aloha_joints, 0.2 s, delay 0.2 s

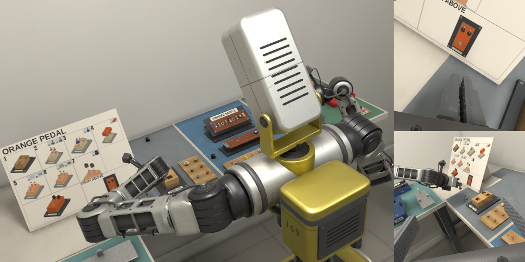R joints 11 32 27 143 -83 82 -12, 339 -171 307, 49 84 -23, 86 -50 -3, 110. L joints 71 51 -88 107 -156 76 90, 559 273 85, 71 29 -65, 37 -93 0, 4. Torso joints 433. Base. Camera -596 510 982, 77 -34 -53, -48 -87 -14
[1.237, 0.892, -1.544, 1.872, -2.727, 1.324, 1.571, 0.04, 0.192, 0.558, 0.471, 2.489, -1.449, 1.438, -0.208, 1.00, 0.433, 0.000, 0.000, 0.000]

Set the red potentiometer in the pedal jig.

[1.307, 0.920, -1.546, 1.817, -2.539, 0.893, 1.118, 0.00, 0.192, 0.559, 0.471, 2.489, -1.450, 1.438, -0.208, 1.00, 0.433, 0.000, 0.000, 0.000]
